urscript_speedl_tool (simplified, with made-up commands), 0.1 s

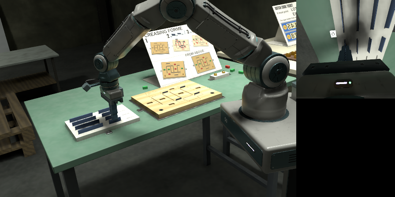R -178 478 1005, 0 100 0, -49 0 87, 1. Base. Camera 517, -4 38 92, 100 10 0

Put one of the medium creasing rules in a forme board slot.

speedl(in_tool([0.003, 0.001, -0.014, 0.00, 0.00, 0.00]), a=5)
rq_move(255)
set_base([0.000, 0.000, 0.00])
